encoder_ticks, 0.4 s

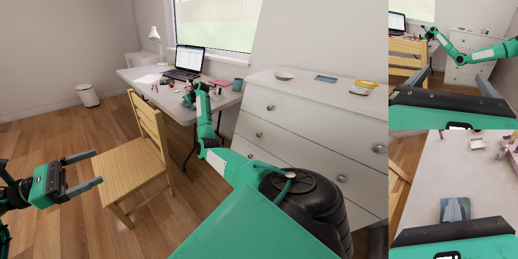R joints 56 17 28 63 16 -80 142, 826 -552 758, 75 9 -65, 12 -99 0, 0. L joints 30 20 -19 118 -81 70 -39, 496 22 852, -3 -100 -8, -100 3 -2, 110. Torso joints 376. Camera 121 -56 1179, 60 -50 -62, -64 -77 0
2684,2239,2363,2764,2234,1140,3659,0,2390,2281,1837,3385,1132,2839,1606,110,376

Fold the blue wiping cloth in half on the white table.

2689,2265,2360,2739,2254,1146,3649,0,2391,2280,1837,3385,1132,2839,1606,110,375
